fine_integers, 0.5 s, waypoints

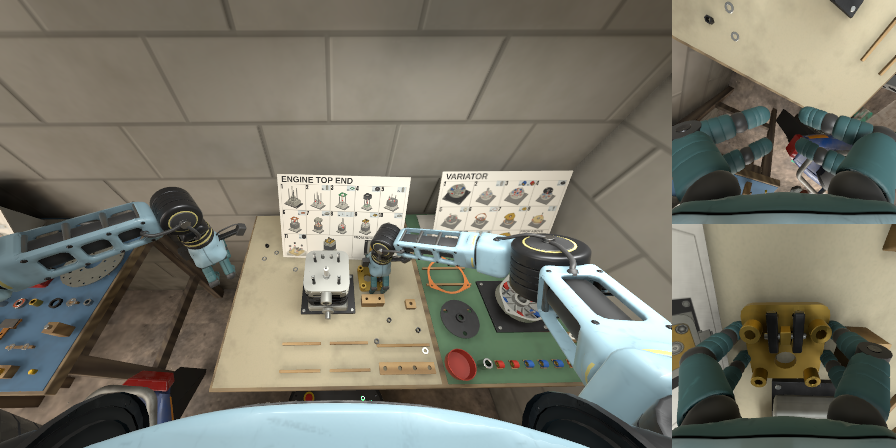R 458 -130 821, 0 1 -100, -100 -8 0, 80, tips 19 -46 131, 19 50 131, -19 50 131, -19 -47 131. L 397 286 1003, 0 0 -100, -87 -50 0, 24, tips 19 20 109, 19 -20 109, -19 -20 109, -19 19 109. Base. Head 0 52. Camera 130 1 1526, 62 0 -79, 0 -100 0
45838,-12999,82107,-22987,21321,47,7980,1895,-4641,13059,1857,4959,13084,-1857,4954,13100,-1857,-4661,13106,39711,28646,100337,27195,-15681,-58,2420,1859,2033,10891,1857,-2006,10895,-1857,-1956,10887,-1857,1945,10891,0,0,0,-10,9010

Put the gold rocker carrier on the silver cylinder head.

46156,-13181,94298,-25989,17492,29,6499,1895,-2393,12880,1857,1315,12695,-1857,1213,12710,-1857,-1299,12710,39651,28636,100377,27201,-15683,-48,2450,1859,2046,10899,1857,-2029,10906,-1857,-1979,10899,-1857,1968,10904,-23,-16,-3,-8,9007
